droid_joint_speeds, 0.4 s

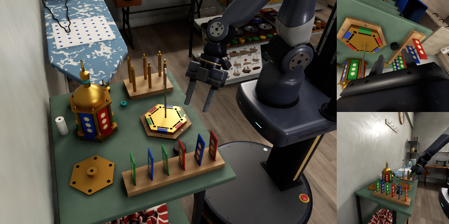R joints 9 11 127 53 29 -92, 391 35 118, 42 33 -85, -61 79 0, 52. Torso joints 480. Base. Camera 693 602 683, -25 -68 -68, -94 34 0

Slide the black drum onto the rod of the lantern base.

[-0.08, 0.68, -0.23, 1.19, 0.21, -1.52, 0.53, 0.000, 0.000, 0.000, 0.000]
